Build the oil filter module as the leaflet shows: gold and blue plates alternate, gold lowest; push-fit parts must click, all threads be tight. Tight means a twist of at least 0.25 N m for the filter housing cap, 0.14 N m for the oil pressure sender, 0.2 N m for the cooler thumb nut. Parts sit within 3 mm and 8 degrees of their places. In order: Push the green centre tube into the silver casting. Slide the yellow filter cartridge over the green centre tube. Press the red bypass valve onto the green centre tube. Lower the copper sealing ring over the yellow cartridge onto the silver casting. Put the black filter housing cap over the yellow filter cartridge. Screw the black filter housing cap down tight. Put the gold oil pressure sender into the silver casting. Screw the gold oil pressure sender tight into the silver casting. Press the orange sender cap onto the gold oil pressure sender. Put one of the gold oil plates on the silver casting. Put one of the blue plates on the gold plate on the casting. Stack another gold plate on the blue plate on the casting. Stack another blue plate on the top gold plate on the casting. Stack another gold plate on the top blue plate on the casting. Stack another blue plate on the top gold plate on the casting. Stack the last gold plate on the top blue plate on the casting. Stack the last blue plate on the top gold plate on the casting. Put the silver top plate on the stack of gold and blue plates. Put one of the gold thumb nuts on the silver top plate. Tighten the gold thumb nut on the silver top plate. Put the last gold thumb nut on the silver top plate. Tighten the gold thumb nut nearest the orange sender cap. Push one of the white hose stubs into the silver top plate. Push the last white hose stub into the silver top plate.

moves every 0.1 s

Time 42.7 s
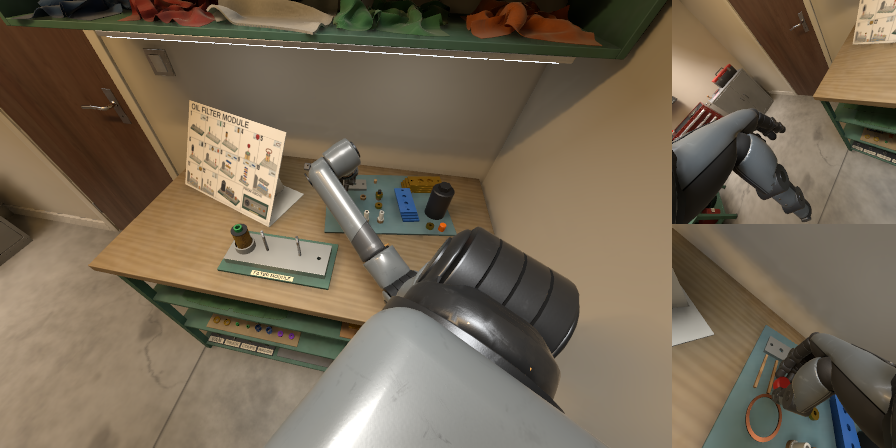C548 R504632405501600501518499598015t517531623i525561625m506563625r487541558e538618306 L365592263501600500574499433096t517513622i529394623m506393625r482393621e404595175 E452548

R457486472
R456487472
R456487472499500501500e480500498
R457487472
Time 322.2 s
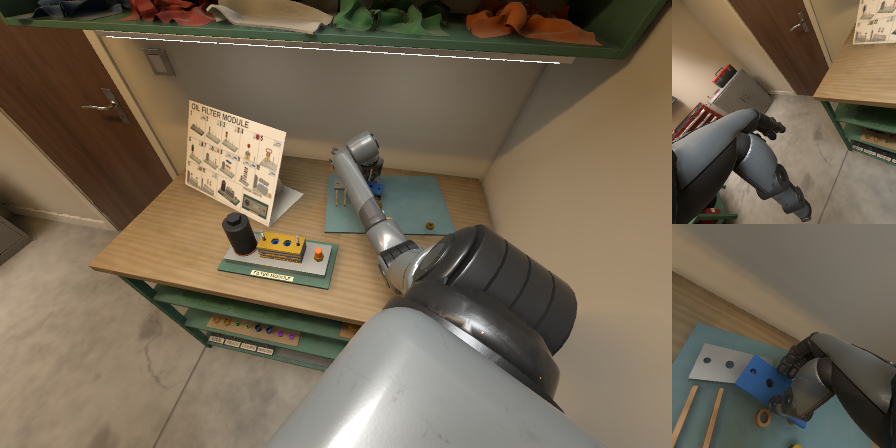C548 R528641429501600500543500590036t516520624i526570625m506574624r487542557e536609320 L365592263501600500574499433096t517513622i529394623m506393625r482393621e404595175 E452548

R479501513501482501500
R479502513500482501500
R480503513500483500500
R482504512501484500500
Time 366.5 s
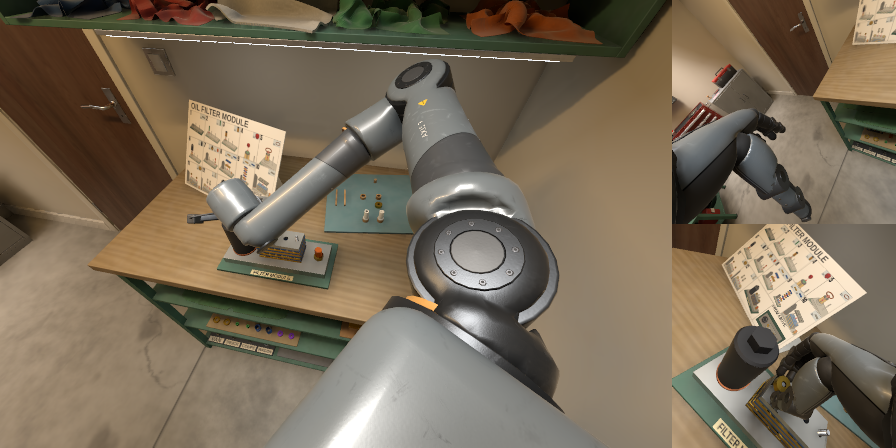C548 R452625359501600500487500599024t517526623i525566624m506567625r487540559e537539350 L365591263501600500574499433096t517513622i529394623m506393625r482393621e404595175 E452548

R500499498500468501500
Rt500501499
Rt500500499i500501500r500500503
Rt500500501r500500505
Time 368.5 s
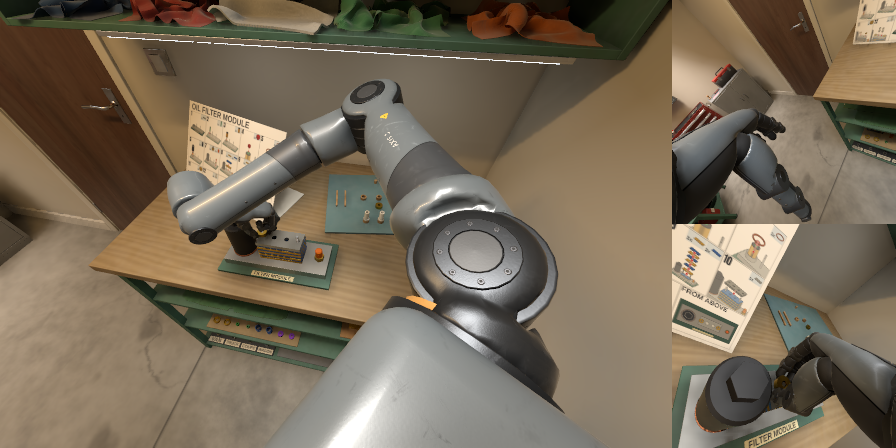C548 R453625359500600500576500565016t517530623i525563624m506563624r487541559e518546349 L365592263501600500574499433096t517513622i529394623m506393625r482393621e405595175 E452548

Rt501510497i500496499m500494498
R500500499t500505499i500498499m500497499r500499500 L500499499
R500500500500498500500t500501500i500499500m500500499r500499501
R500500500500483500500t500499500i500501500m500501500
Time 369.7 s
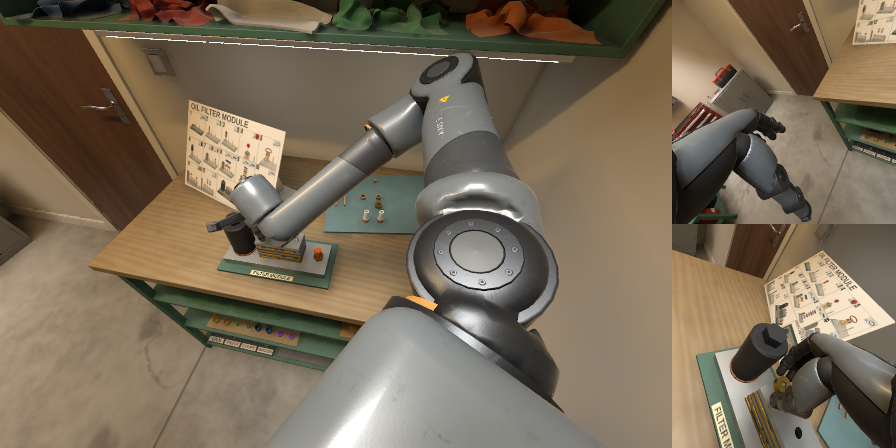C548 R452625358500600500460500592025t517526624i525567624m506568625r487540559e543538349 L365591263501600500574499433096t517513622i529394623m506393625r482393621e404595175 E452548

Rr500499506
Rr500500505
hold
hold
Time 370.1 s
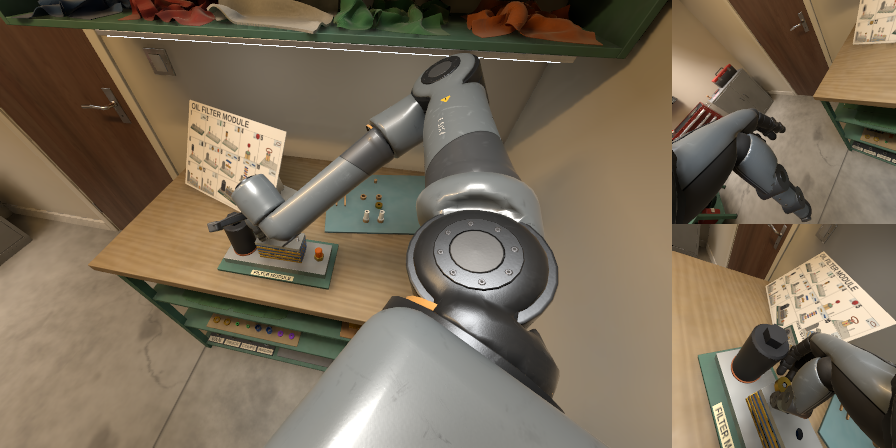C548 R452625358500600500460500592026t517526624i525567625m506568625r487540566e544538349 L365592263501600500574499433096t517513622i529394623m506393625r482393621e404595175 E452548

R500500500500501500500t500504500i500497500m500496500r500500501
R500500500500502500500t500505500i500496500m500494500
R499500500500503500500t500505500i500495500
R500500500500507500500t500506498i500498499m500497498
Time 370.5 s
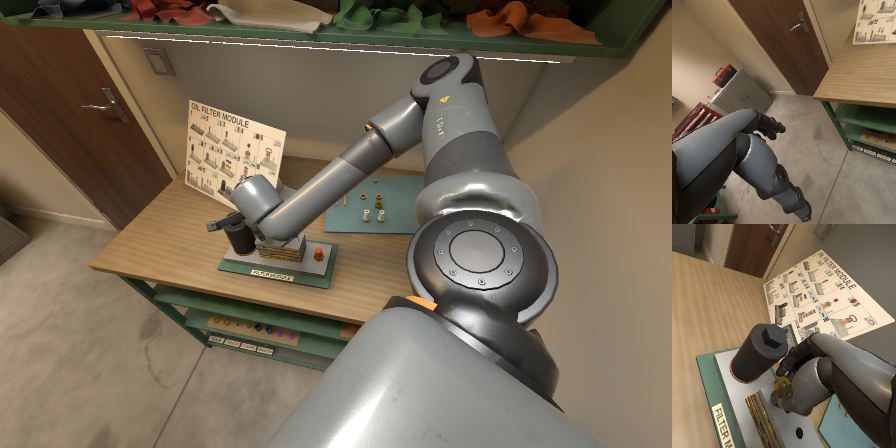C548 R452625358500600500463500593019t517528624i525564625m506564625r487540566e544538349 L365592263501600500574499433096t517513622i529394623m506393625r482393621e404595175 E452548

R500500501500525500500t502519493i499493497m500491495r500500498
R500500501500544500500t504529488i499488496m500486493r500500497
R500500501500553500500i499489496e455508503
R500499502500555499500t503529488i499488496m500485493r500500497
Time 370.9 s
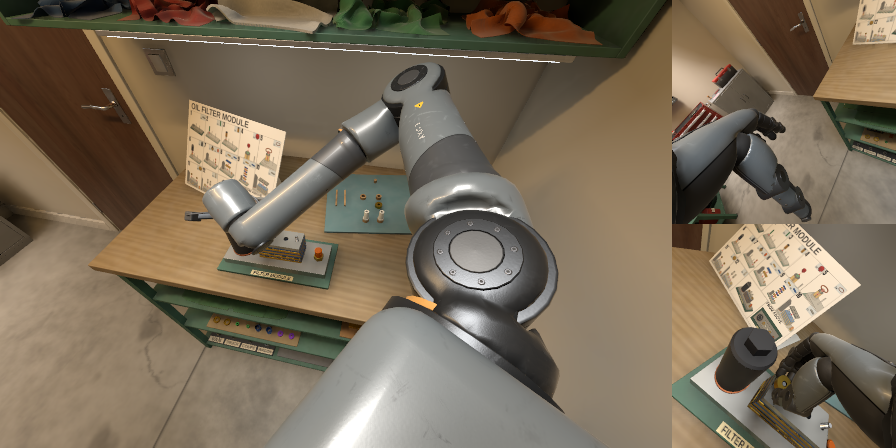C548 R452625359499600499517501599015t517531623i525562624m506564624r487540564e531541351 L365592263501600500574499433096t517513622i529394623m506393625r482393621e404595175 E452548

R500499501500555499500r500500497
R501499501501551499500t503527489i499489496m500486494r500500497 L501500501
R502499500500532499500t504525490i499490496r500500497e479505497
Rt503523491i499491497m500487495
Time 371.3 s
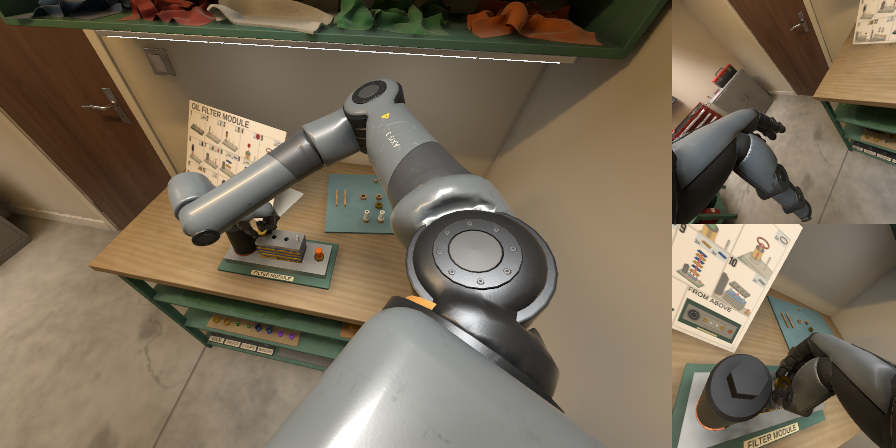C548 R453625359500600500575500566015t517531623i525561623m506564624r487540560e518546349 L366592263501600500574499433096t517513622i529394623m506393625r482393621e405595175 E452548

Rt503522492i499492497m500488495r500501497
Rt503521492m500489495
R501499500t502516495i500494498m500491496 L501499500
R501499500500499500500t500505499i500498500m500497499r500499501
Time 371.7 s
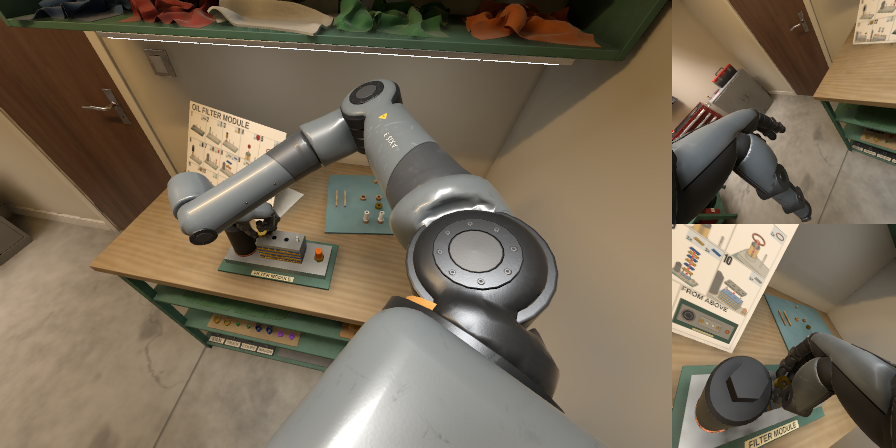C548 R453626359500600500576500565016t517531623i525562623m506564624r487541557e517546349 L365593263501600500574499433096t517513622i529394623m506393625r482393621e405595175 E452548

R501499500500494500500t499500500i500501500m500501500
R501499500500475500500t500499500i500501500m500501500
R499500500500455500500t500499500i500502500m500502500r500500501 L500499499
R500500499500446501500t500498500i500502500m500503500e536487502 L501499499
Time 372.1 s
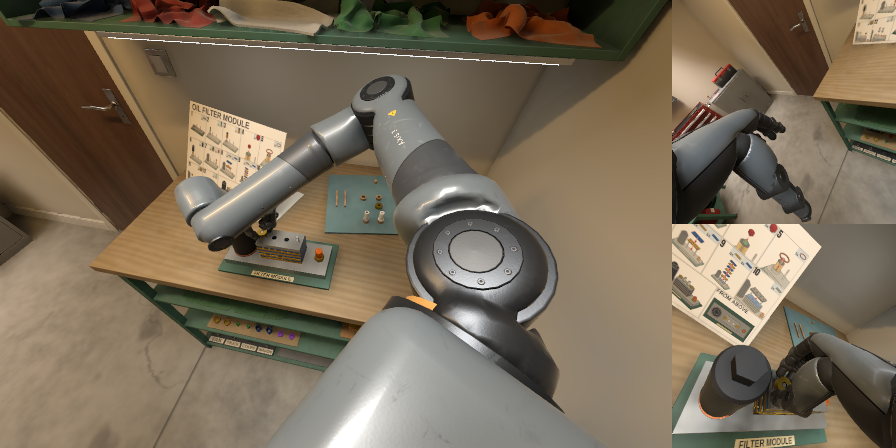C548 R452626359500600500548500588020t518528623i525564624m506565624r487540559e523544350 L365593263501600500574499433096t517513622i529394623m506393625r482393621e405595175 E452548

R501500498500444501500t499499499m500502500
R501499498500444501500i500499500
R501500499500448500500i500499500
R501500499500467500500
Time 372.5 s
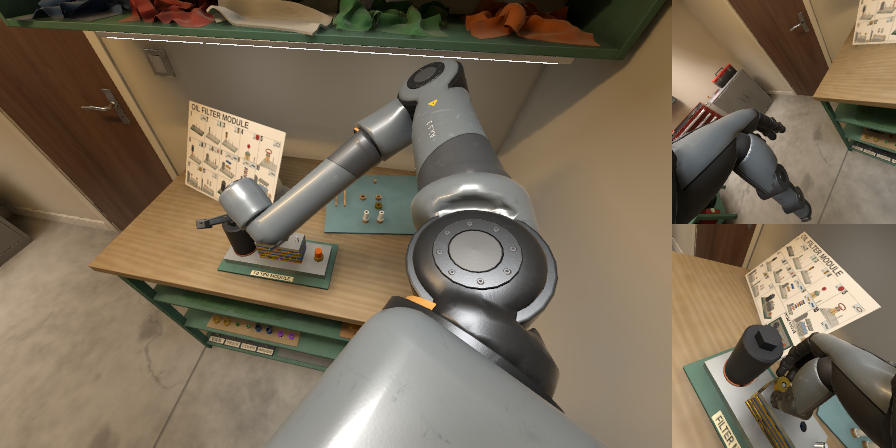C548 R452625358501600500470500595023t517527623i525564624m506567624r487540559e541540350 L365592263501600500574499433096t517513622i529394623m506393625r482393621e404595175 E452548

R500499500500487501500
R499500500t500501500
hold
hold
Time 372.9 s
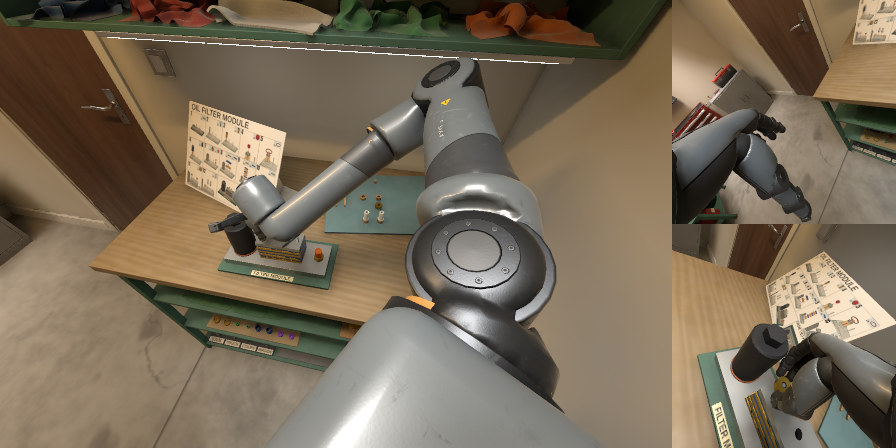C548 R452625358500600500460500591023t517526623i525564624m506567624r487540559e545539349 L365592263501600500574499433096t517513622i529394623m506393625r482393621e405595175 E452548

hold
R500500500500502500500t500498501i500498501m500495500r500500508
R499500500500503500500
R499500500500503500500m500495500
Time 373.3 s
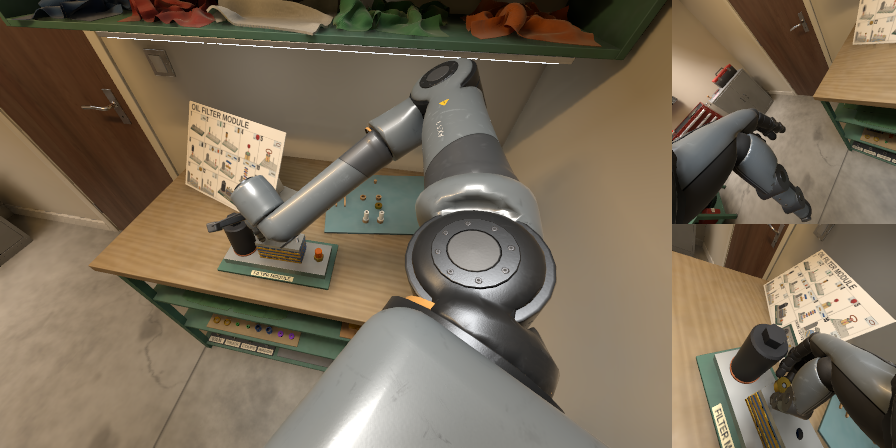C548 R452625358500600500462500593022t517525624i525563625m506564625r487540566e544539349 L365592263501600500574499433096t517513622i529394623m506393625r482393621e404595175 E452548

R500500500500507500500t501516497i500494498m500495498r500501500e494498501
R501500500500525500500t503531490i499487495m500488494r500500497
R500500500500544500500t504533487i499486494m500486493
R500500501500553499500t503523492i499489496m500489495r500500497e454509503
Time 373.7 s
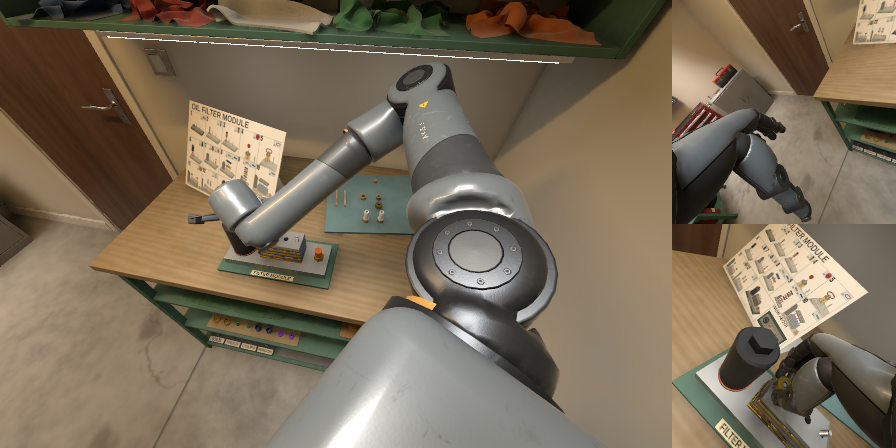C548 R452625359499600500507500600015t517531623i525560624m506563624r487540564e535541350 L365592263501600500574499433096t517513622i529394623m506393625r482393621e404595175 E452548

R501499502500554499500t503523491r500500497 L500500501
R503499501501554499500m500487494r500500497 L501500501
R503499500501550499500t502522492m500488494r500500497e469510497
R503499499500532499500t501520493i499491497m500489495r500500497
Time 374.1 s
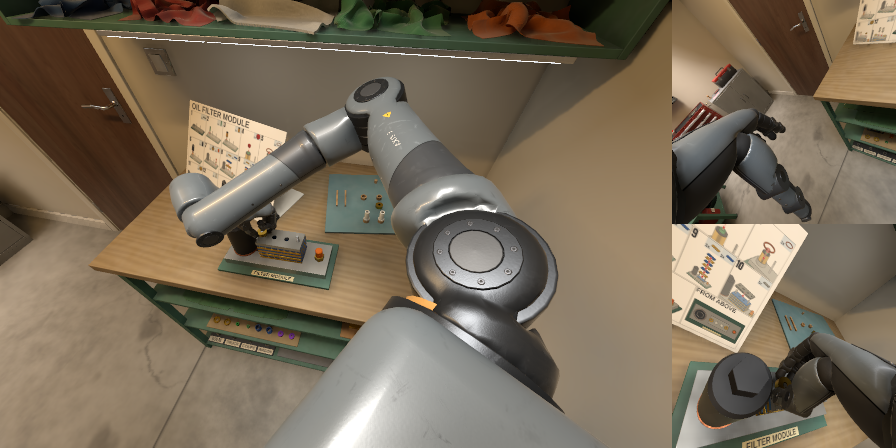C548 R453625359500600500573500568015t518531623i525560624m506563624r487540560e519545349 L366592263501600500574499433096t517513622i529394623m506393625r482393621e405595175 E452548

Rt501519493i499492497
R502499498t501518494m500490496r500501498
Rt500517494
Rt500513496i500494498m500493497
R502499498500498500500t500505499i500498499m500497499
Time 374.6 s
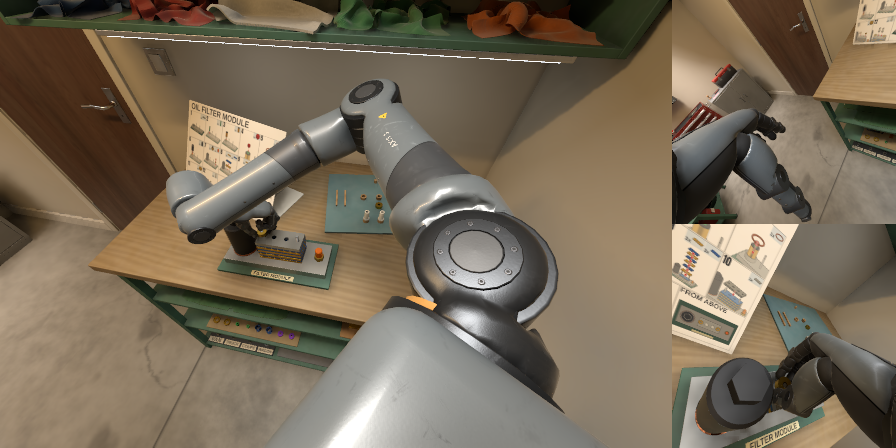C548 R453625359500600500576499565015t518530623i525561624m506563624r487541558e517546349 L366592263501600500574499433096t517513622i529394623m506393625r482393621e404595175 E452548

R501499498500493501500t500499500i500501500m500501500r500499501 L501499498
R501499498500474501500t500499500i500501500m500501500 L501499498
R500500499500455500500t500499500i500501500m500502500
R500500499500445500500t499498500i500502500m500502500e538486503
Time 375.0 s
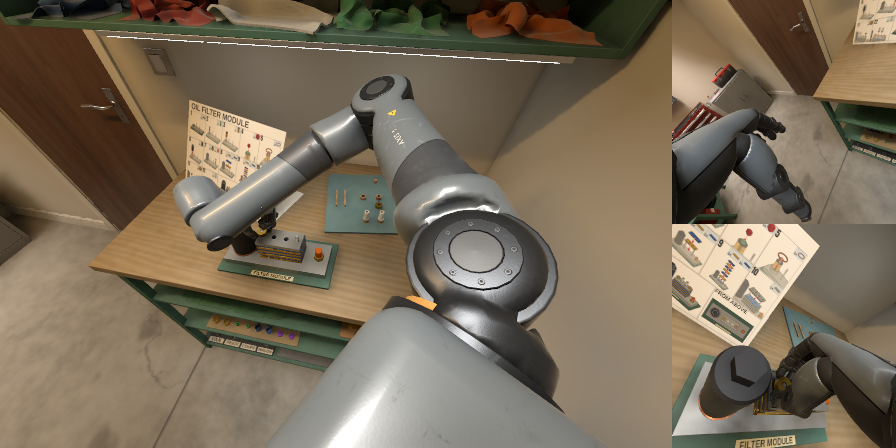C548 R452625359500600500550499587020t518528623i525563624m506565624r487540558e523544350 L365592263501600500574499433096t517513622i529394623m506393625r482393621e404595175 E452548

R500500498499443500500
R500500498499443501500
R500500498500446501500
R501499498501465501500i500501500r500500501
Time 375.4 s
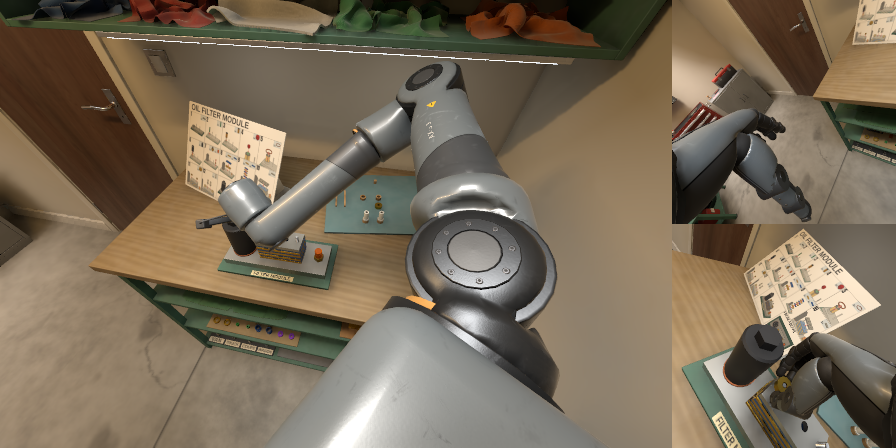C548 R452626359500600500472500596023t518526623i525565624m506567624r487540559e541540350 L365592263501600500574499433096t517513622i529394623m506393625r482393621e404595175 E452548

R501499499500486501500e512494497
hold
Ri500501500m500501500r500500503
Rt499502500i500499500m500498500r500500507
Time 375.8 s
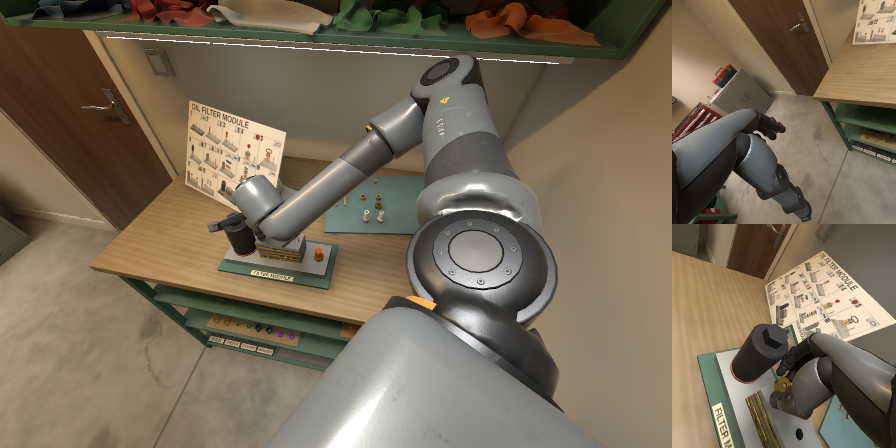C548 R452625358500600500460500592024t518526623i525566624m506567624r487540560e544538349 L365592263501600500574499433096t517513622i529394623m506393625r482393621e405595175 E452548

R500500500500501500500t499504500i500497500m500495500
R500500500500502500500r500500504
R500500500500503500500t500499500i500502500m500500499
R500500499500507500500t501514496i500496499m500494497r500500499
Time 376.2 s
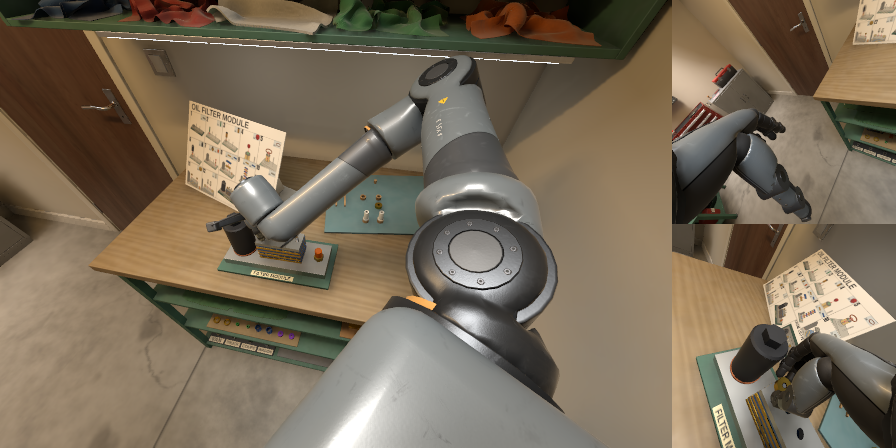C548 R452625358500600500463500593021t517527623i525564624m506565625r487540566e543539349 L365592263501600500574499433096t517513622i529394623m506393625r482393621e404595175 E452548

R500500500500524500500t503529489i499488496m500486494r500500497
R500500501500543500500t505538482i499482493m500481491
R500500502500553499500t505536483m500480491r500500497e454508503
R500500502501555499500t505535484r500500497
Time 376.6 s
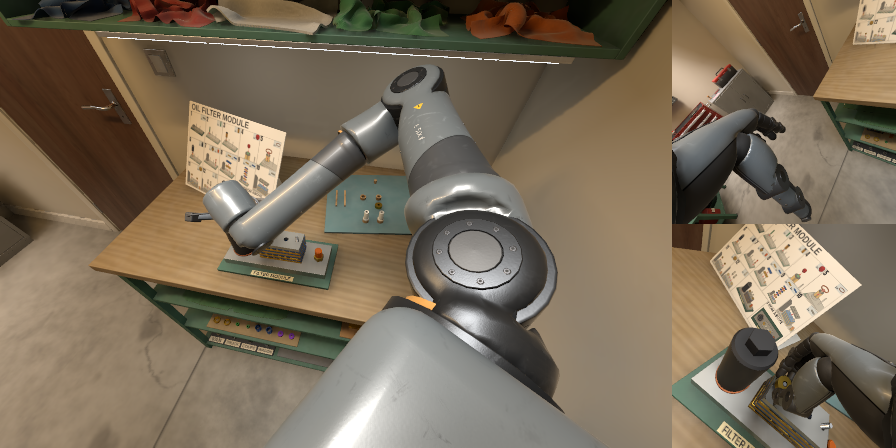C548 R452626358499600499506501600015t517531622i525561623m506564624r487540564e530542351 L365592263501600500574499433096t517513622i529394623m506393625r482393621e404595175 E452548

R501499502501555499500t504533485i499486495r500500497
R502499501500551499500t504531487i499488496m500482492r500500497e466512496 L501500501
R502499500500532499500t503527489i499489496m500484493r500500497
Rt503525491i499490497m500486495
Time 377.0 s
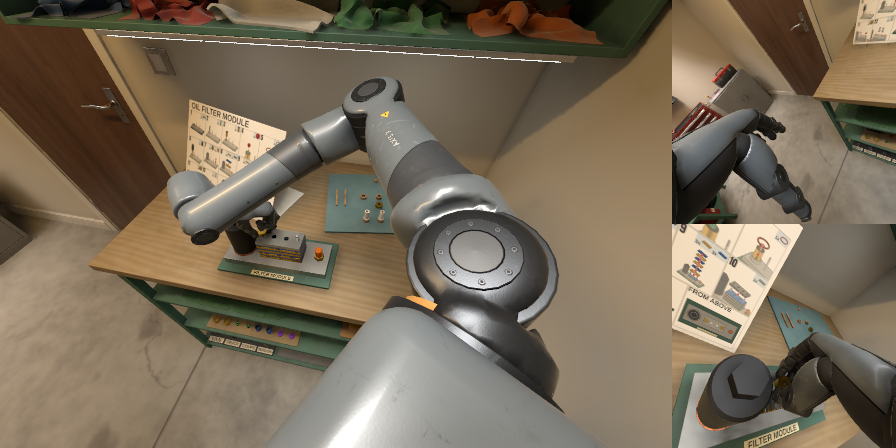C548 R453625359500600500575500566015t517531623i525561623m506564624r487540559e518545349 L366592263501600500574499433096t517513622i529394623m506393625r482393621e404595175 E452548

R501500499500502500500t503522492i499491497m500487495r500501498
Rt502520493i499492498
Rt502518494i499493498m500488495r500501499
Rt501514496i500495498m500491496
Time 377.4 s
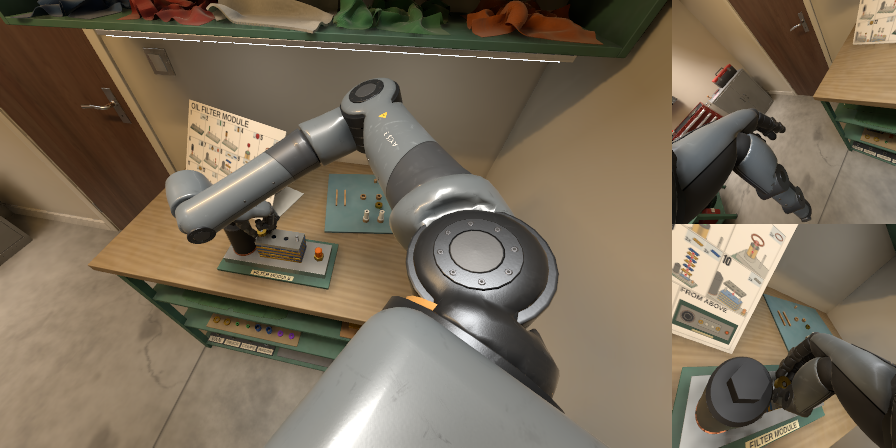C548 R452625359500600500576500565016t518531623i525561624m506564625r487541557e517546349 L365592263501600500574499433096t517513622i529394623m506393625r482393621e404595176 E452548

R500500499500498500500t500505499i500498499m500497499 L500500499
R500500499500493500500t500500499i500501500m500501500
R500500499500475500500t500499500i500501500m500501500r500499501
R499500500500456500500t500499500i500502500m500502500e526489503
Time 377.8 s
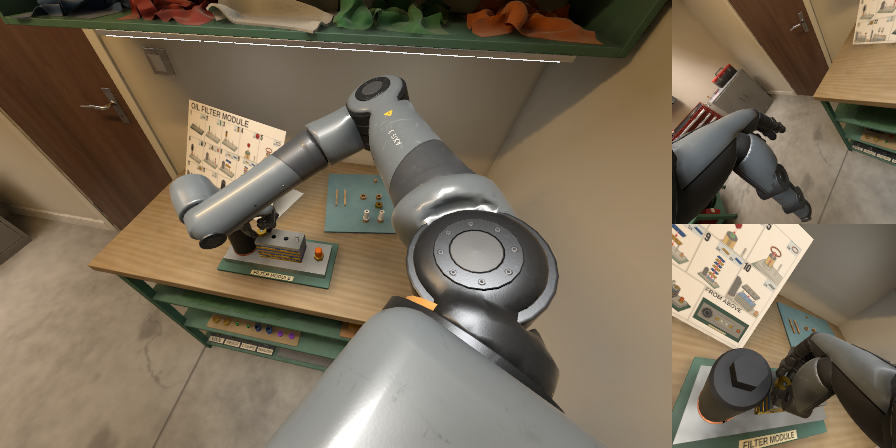C548 R452625359500600500557500582019t518529623i525563624m506566625r487541558e520545350 L365592263501600500574499433096t517513622i529394623m506393625r482393621e404595175 E452548

R500500499500446501500t500498500i500502500m500502500
R500499498500444501500t500498500i500502500
R501499498500444500500t499498500i500501500e547488498 L501499500
R500499499500447500500
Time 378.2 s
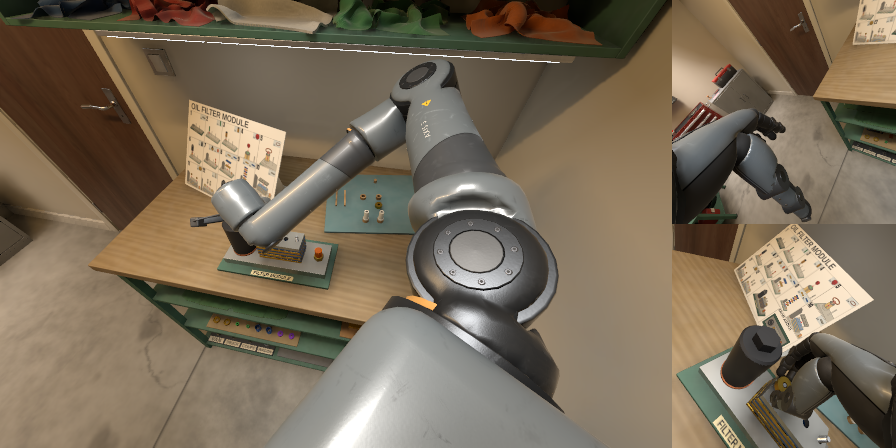C548 R452625358501600500479500598023t518527623i525565624m506568625r487541558e536540350 L365592263501600500574499433096t517513622i529394623m506393625r482393621e404595175 E452548

R500500499500467501500i500501500r500500504
R501500500500488501500i500502501r500499506
R500500500
Rr500500504
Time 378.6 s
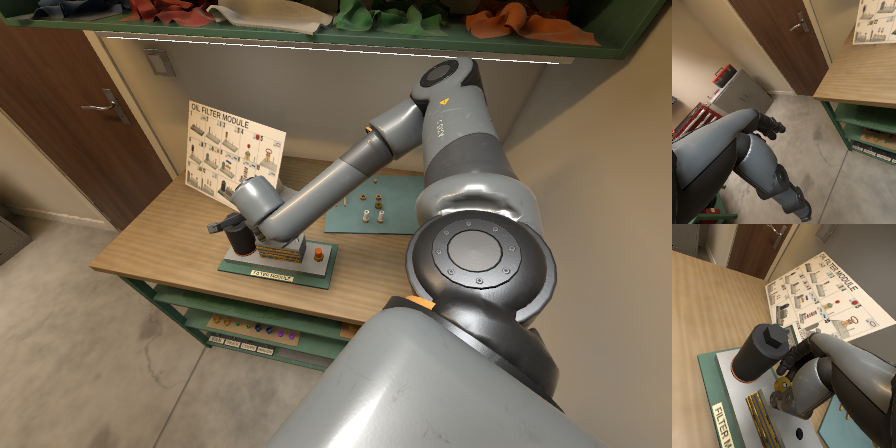C548 R452625358500600500460500592025t517526623i525567625m506568625r487540564e544539349 L365592263501600500574499433096t517513622i529394623m506393625r482393621e404595175 E452548

hold
hold
R500500500500501500500t500503501i499494500m500494500r500500502
R500500501500502500500
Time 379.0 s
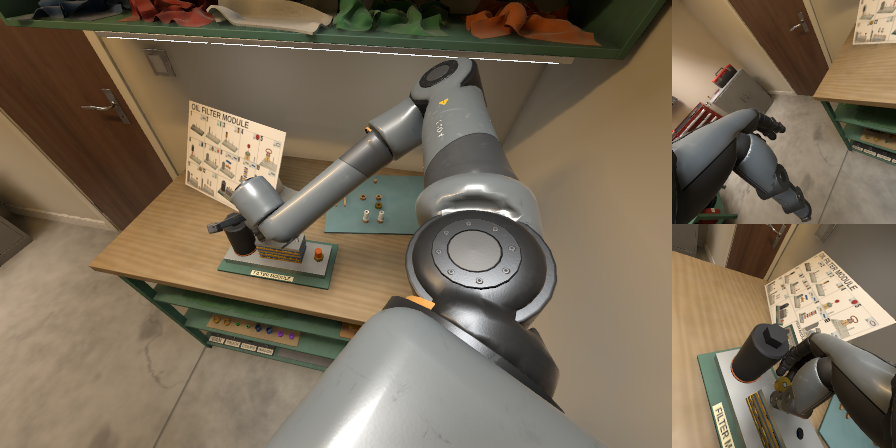C548 R452625358500600500461500592021t517527624i525564625m506565625r487540566e544539349 L365592263501600500574499433096t517513622i529394623m506393625r482393621e404595175 E452548

R499500501500503500500t500504501
R500500500500507500500t500507498i500496498m500497498
R500500500500525500500t502520494i499491497m500491496r500500497e480502504
R500500501500544500500t503526490i499488496m500488494
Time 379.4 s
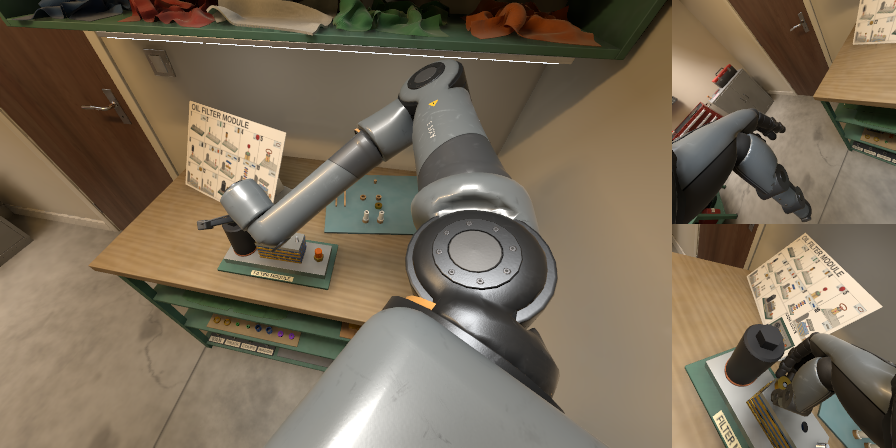C548 R452626358499600500487500599016t517530623i525561624m506563625r487540565e539540350 L365592263501600500574499433096t517513622i529394623m506393625r482393621e404595175 E452548

R500500502500552500500t502521492i499490496m500489495r500500497e457508503
R501499502500554499500t502520493i499490497m500489496r500500497
R502499501500555499500t502519494i499491497r500500497 L501499501
R502499500500551499500t502519494r500500497e465510496
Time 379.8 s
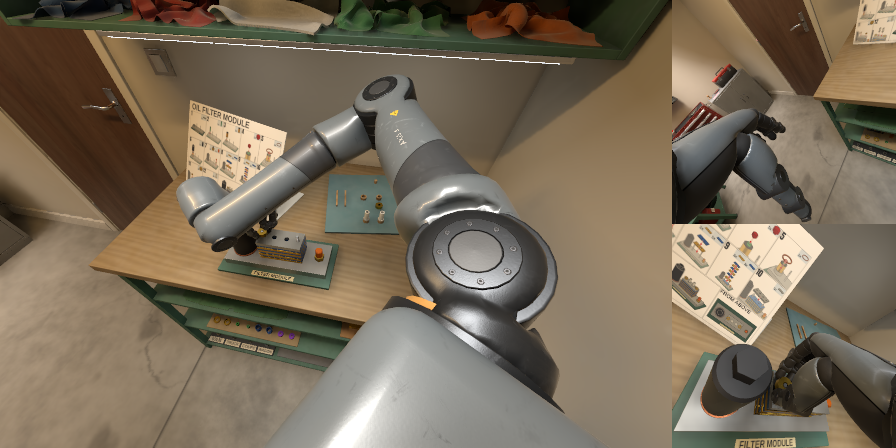C548 R452626359499600500562500578015t517530623i525560624m506563625r487540562e523545350 L366592263501600500574499433096t517513622i529394623m506393625r482393621e405595175 E452548

R502499499500532499500t502517494i499492497m500490496r500500497
Rt502516496i499493498m500491497 L501500499
Rt501514496m500492497r500501497
R500499498i500494498 L501499498
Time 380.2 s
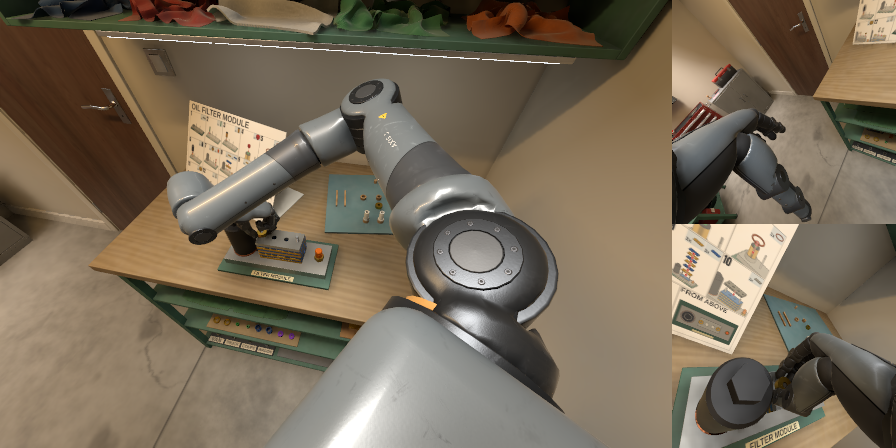C548 R452626359500600500576500565016t517530623i525561625m506563625r487541558e517546349 L366592263501600500574499433096t517513622i529394623m506393625r482393621e404595175 E452548

Rt501513496m500493497
Rt501509498i500496499m500495498r500501499
R500499498500498500500t500503499i500498499m500498499r500500501
R500499499500493500500t500499500i500501500m500501500
R500500499500475501500t500499500i500501500 L500500499
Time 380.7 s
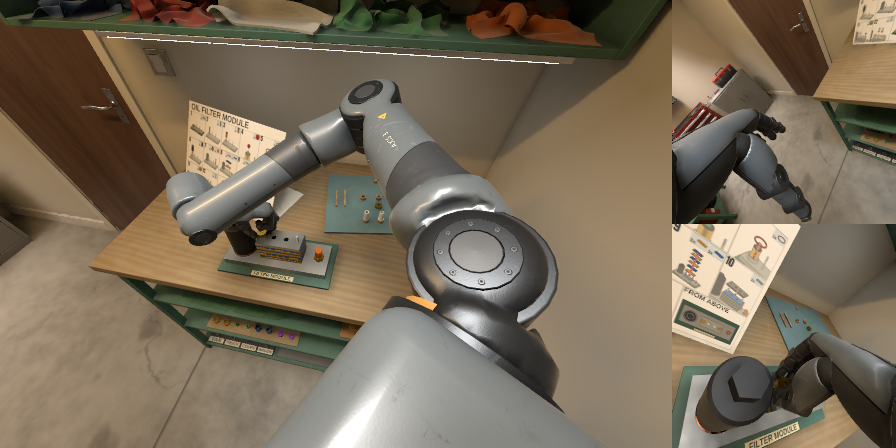C548 R452626359501600501575499566017t517529623i525562625m506564625r487541558e517546349 L365592263501600500574499433096t517513622i529394623m506393625r482393621e404595175 E452548

R500500499499455501500t500498500i500501500m500501500
R500499498499446500500t500497500i500502500m500502500
R500500498500444500500t499496500i500503500m500503500e544487501
R500500499500443501500t500498500
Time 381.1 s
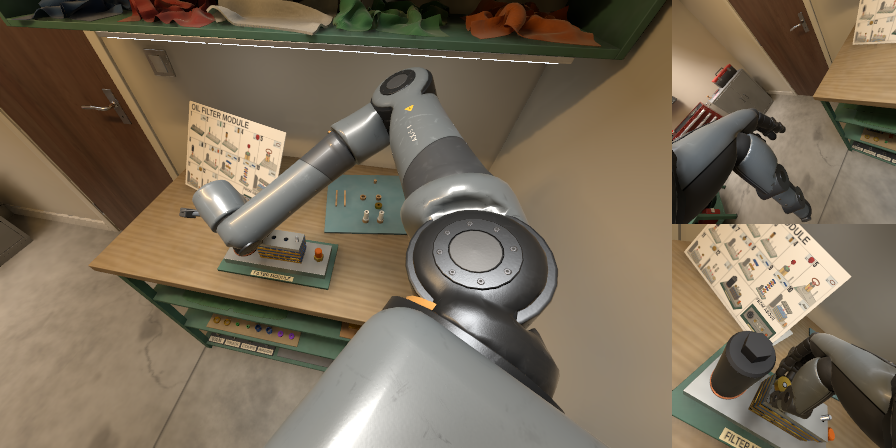C548 R452625359501600500510500600024t517526623i525564625m506567625r487541558e531542351 L365592263501600500574499433096t517513622i529394623m506393625r482393621e404595175 E452548

R500500498500447501500i500503500r500499503
R501499498500467501500t500501500m500500499r500499505
R501499499500487501500i500502500r500499506
Rr500500505
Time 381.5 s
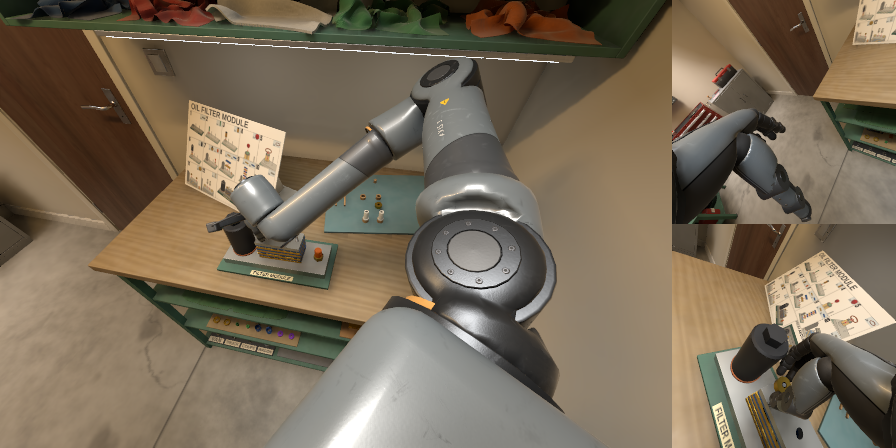C548 R452625358500600500460500592026t517525623i525567625m506568624r487540563e544539349 L365592263501600500574499433096t517513622i529394623m506393625r482393621e404595175 E452548

hold
hold
hold
R500500500500501500500t499505500i500495500m500496500r500500501e496498500
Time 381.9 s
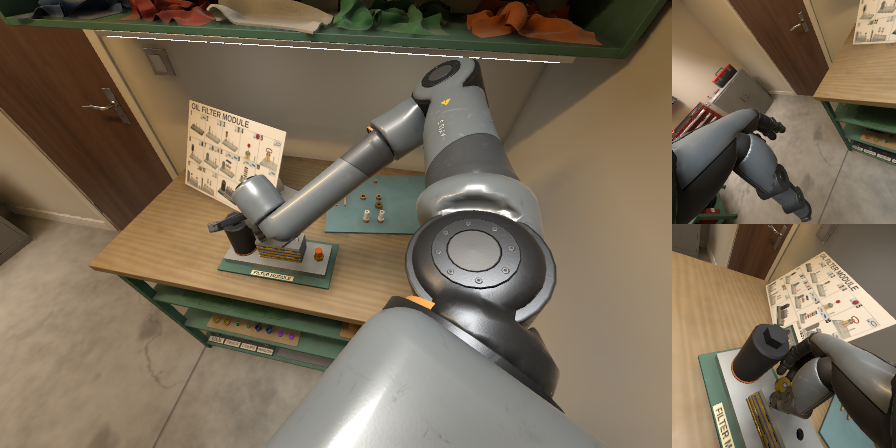C548 R452625358500600500460500592026t517526623i525568625m506568624r487540566e545539349 L365592263501600500574499433096t517513622i529394623m506393625r482393621e404595175 E452548

R500500501500503500500e494497500
R499500501500504500500i500495500m500496500e496499501
R500500500500507500500t501507498i500497499m500498499
R500500501500524500500t503522493i499491497m500491496r500500498
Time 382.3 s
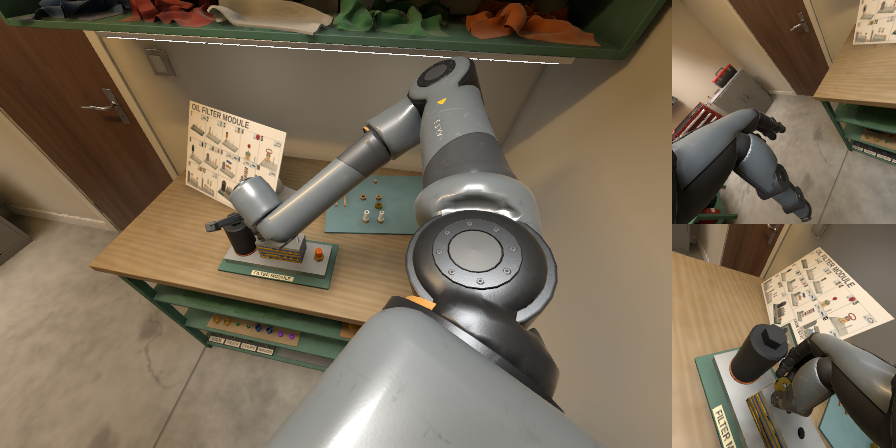C548 R452626358500600500466500594019t516528624i525562625m506565625r487540567e543539349 L365592263501600500574499433096t517513622i529394623m506393625r482393621e404595175 E452548

R500500502500543500500t505533486i499486494m500485493r500500497
R499500502500553499500t504531487m500486494r500500497e454508503
R499499502500555499500t504530488i499486495r500500497
R500499502501555499500t504529489i499487496r500500497
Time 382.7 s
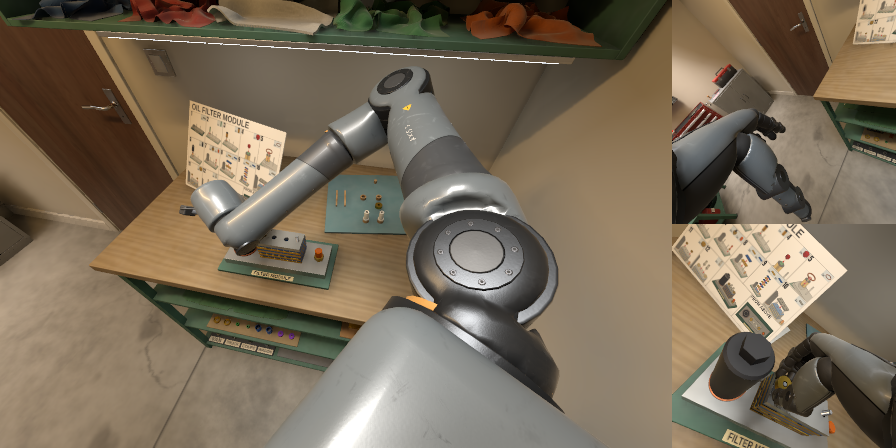C548 R452626359499600499536501593015t516531623i525561624m506564624r487540563e526543351 L365592263501600500574499433096t517513622i529394623m506393625r482393621e405595175 E452548

R502499502501551499500t504527490i499488496m500487495r500500497e468512497 L501499501
R501499501500532499500t504525491i499489496m500488495r500500497 L501499500
R500499500500512499500t504521493i499491497m500490497r500500497
R501499500t503519494i499492498m500491497 L501500500
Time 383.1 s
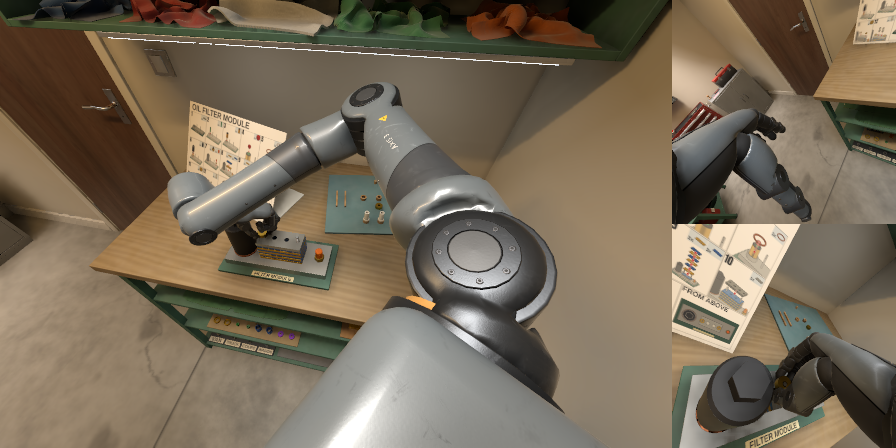C548 R452626359500600500576500565016t516531623i525561624m506564624r487540559e517547349 L365593263501600500574499433096t517513622i529394623m506393625r482393621e405595175 E452548

Rt503517495i499493498m500492497r500501498
Rt502510497i500495498m500495498
R500500500500498500500t500504499i500498499m500498499r500500501
R500500500500494500500t499500500i500501500m500501500
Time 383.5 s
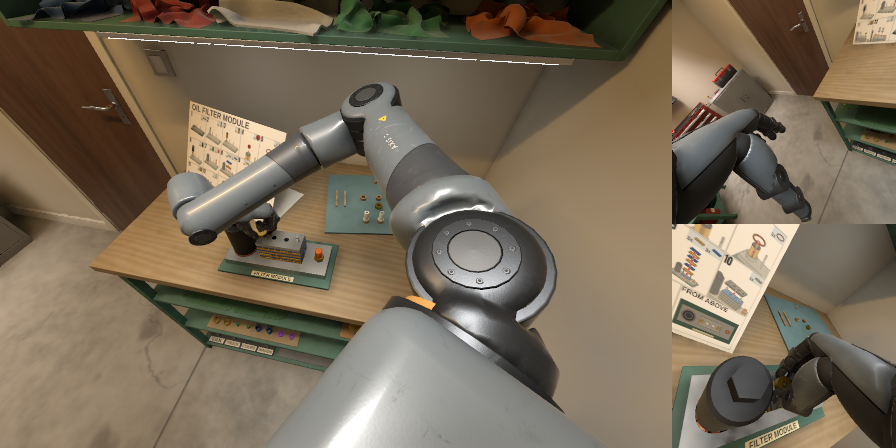C548 R452626359500600500575500566017t517530623i525562624m506564625r487541558e517547349 L365593263501600500574499433096t517513622i529394623m506393625r482393621e405595175 E452548

R500500500500475501500t500499500i500501500m500501500
R499500500500456501500t500499500i500502500m500502500e527487503
R500500499500447500500t500498500i500503500m500502500 L501499499
R501499498500444500500t500497500i500503500m500503500
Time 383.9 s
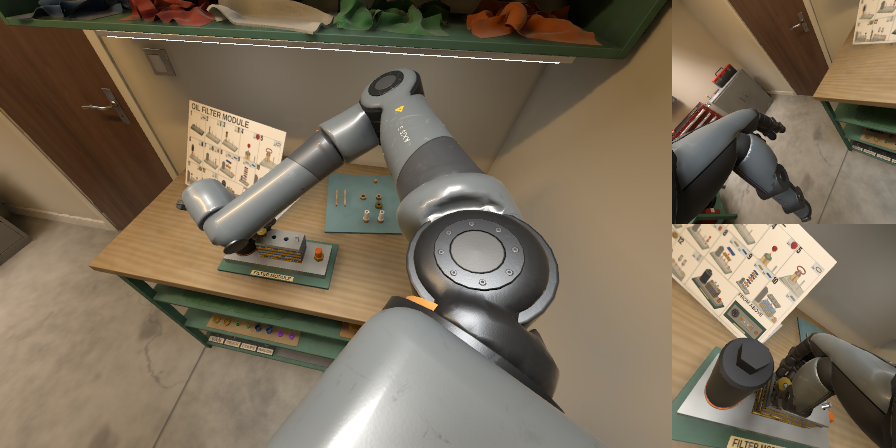C548 R452625359500600500530500595022t517527624i525564624m506567625r487540559e527542350 L365592263501600500574499433096t517513622i529394623m506393625r482393621e404595175 E452548

R501500498500444501500m500501500
R501500498500448501500t499499499e545488495
R501500498500467500500i500501500r500500503
Rt500501500i500501500r500500505
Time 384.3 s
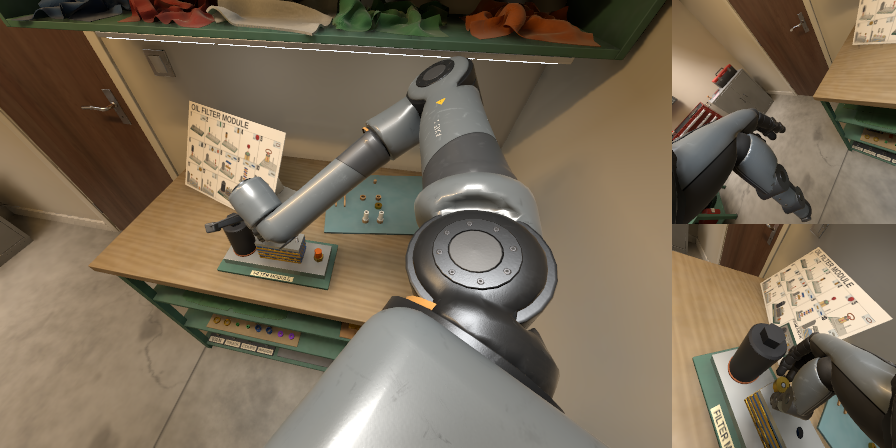C548 R452626358500600501462500592025t516525623i525566624m506568625r487540560e543539349 L365592263501600500574499433096t517513622i529394623m506393625r482393621e404595175 E452548

R499501500499498501500i500501500r500500505
Rt501500501r500500504
R500499500500500500500i500501500
hold
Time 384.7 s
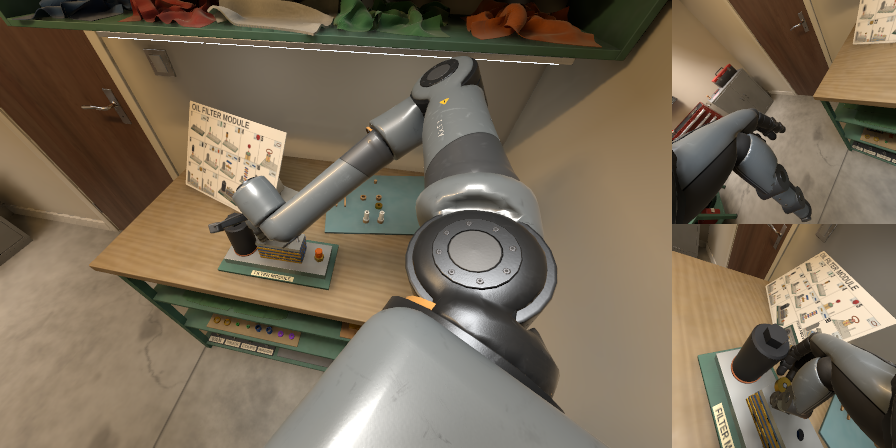C548 R452626358500600500460500592026t517525624i525567624m506568625r487540565e544539349 L365592263501600500574499433096t517513622i529394623m506393625r482393621e405595175 E452548

Rr500500501
hold
R499500500
R499500500
